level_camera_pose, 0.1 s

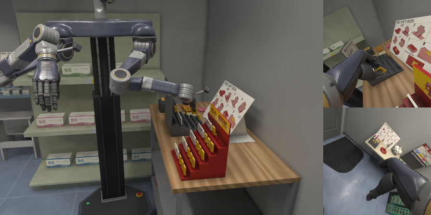R -365 285 817, 0 100 0, 25 0 -97, 96, tips 15 -12 123, 21 106 124, 4 106 125, -13 107 122, -28 104 102. L 176 485 1282, 27 90 33, 5 33 -94, 1, tips 15 -40 124, 24 -55 126, 6 -55 125, -10 -43 56, -22 -42 51. Base. Camera 700, 0 35 94, 100 -1 0
R409571454500600500525500403096t500500500i500500500m500500500r500500500l500500500 L544621571527590533505533406001t500500500i500500500m500500500r500500500l500500500 B500500500

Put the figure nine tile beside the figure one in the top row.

L542619558534589532484539409000t502489496i499506498m500506497r500501500
